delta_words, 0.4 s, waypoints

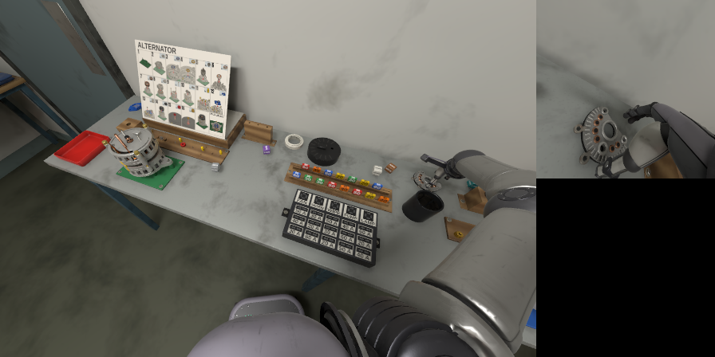R 603 575 409, 0 100 0, 76 0 65, 76, tips 13 -4 104, 20 84 105, 5 84 105, -9 34 55. Base. Head -6 54. Camera 613, 0 81 58, 100 0 0

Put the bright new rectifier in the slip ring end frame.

R left 1 down 26 away 1 tipaway 0 open 1t500500500i500499500r500501500
